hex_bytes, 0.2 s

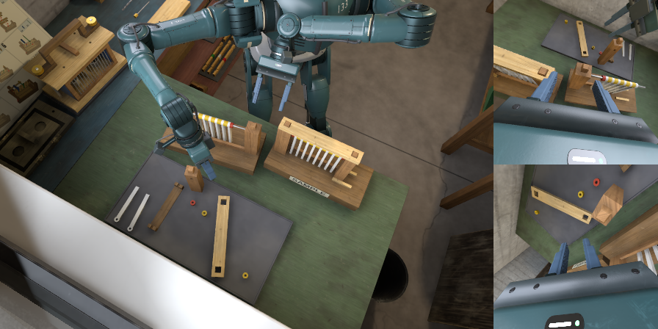R -91 856 336, 30 89 -34, -41 44 80, 28. L 73 806 528, -25 66 -71, -95 -2 32, 68. Base. Camera 1907, 1 92 38, 100 -1 0

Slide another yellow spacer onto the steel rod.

85663B9137E38CB662BEA80080080080080080062D800800800
